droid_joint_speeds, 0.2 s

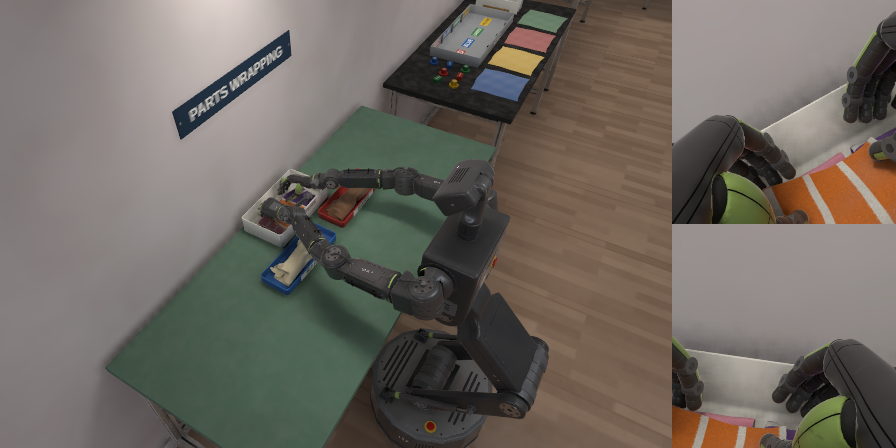R joints 74 14 -80 35 79 -11 33, 794 -94 52, 41 53 -74, 91 -14 40, 27, tips 15 26 124, 21 68 126, 4 68 126, -12 68 122, -28 70 109. L joints 77 -1 -80 29 43 -26 51, 780 -1 40, 37 -25 -90, -92 3 -39, 27, tips 15 -26 124, 21 -68 126, 4 -68 125, -13 -68 121, -28 -70 109. Torso joints 345. Base. Camera -171 995 1407, 38 -57 -73, -84 -54 -1

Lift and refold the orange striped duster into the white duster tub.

[0.00, 0.00, 0.00, 0.00, 0.00, 0.00, 0.00, 0.71, 0.000, 0.000, 0.000, 0.000, 0.000, 0.000, 0.000, 0.000, 0.000, 0.000, 0.000, 0.000, 0.000, 0.000, 0.000, 0.00, 0.02, 0.00, 0.04, -0.02, -0.02, 0.03, 0.71, 0.000, 0.000, 0.000, 0.000, 0.000, 0.000, 0.000, 0.000, 0.000, 0.000, 0.000, 0.000, 0.000, 0.000, 0.000, 0.000, 0.000, 0.000, 0.00]
